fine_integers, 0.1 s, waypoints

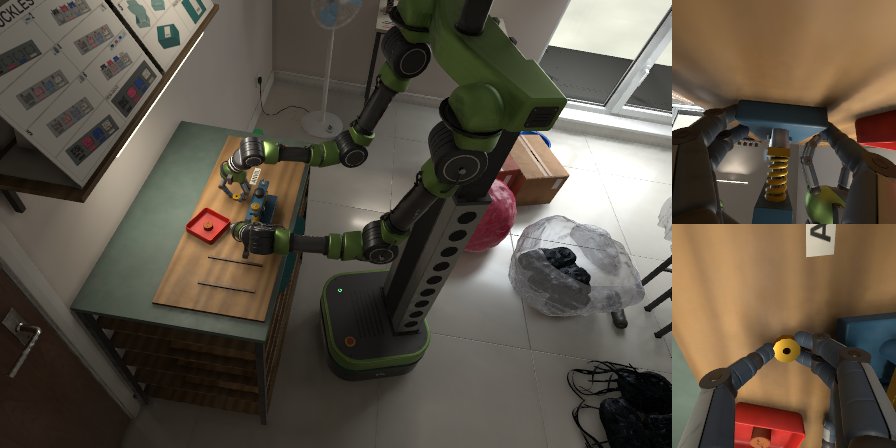R 607 -188 909, -1 0 -100, -96 29 1, 19, tips 0 -17 145, 12 20 147, -12 19 147. L 548 -28 915, -22 -69 -69, 96 -29 -2, 80, tips 0 47 145, 12 -53 146, -12 -46 146. Base. Camera 558 919 2082, -19 -62 -76, -98 17 11
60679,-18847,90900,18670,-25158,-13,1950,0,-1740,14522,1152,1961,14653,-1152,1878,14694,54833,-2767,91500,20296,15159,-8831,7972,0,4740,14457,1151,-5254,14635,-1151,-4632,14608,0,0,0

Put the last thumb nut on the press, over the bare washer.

60695,-18833,91050,18468,-25312,5,450,0,-719,14178,1151,1189,14393,-1151,883,14411,54705,-2802,91134,20395,15006,-8684,6500,0,407,13339,1152,-1257,14080,-1151,-1601,14203,-6,54,2
